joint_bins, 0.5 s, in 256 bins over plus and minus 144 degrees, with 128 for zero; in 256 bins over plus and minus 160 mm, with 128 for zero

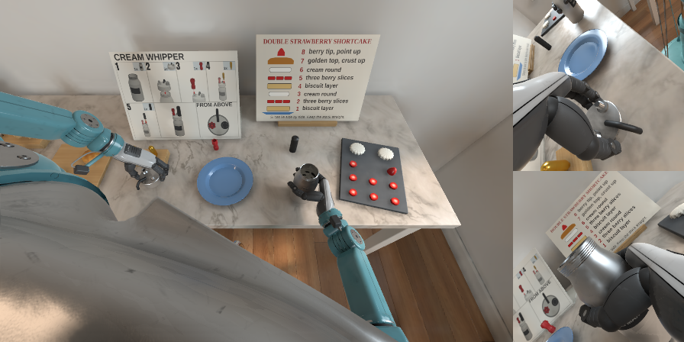R joints 11 -3 -29 60 128 -29 -42, 436 100 83, 2 100 -4, 100 -2 -1, 33, tips 16 21 122, 21 74 123, 5 64 124. L joints 40 96 -93 94 147 -29 -103, 225 508 57, -8 11 -99, -60 79 14, 56, tips 15 -13 124, 24 -84 125, 6 -84 125. Torso joints 453. Base. Head 30 57. Camera 89 35 636, 47 27 -84, 50 -87 0

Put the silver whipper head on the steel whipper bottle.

128 128 128 128 128 128 128 48 128 128 128 128 128 128 128 128 128 125 134 140 142 110 127 152 109 128 128 128 128 128 128 128 128 128 128 128 128 128 128 128
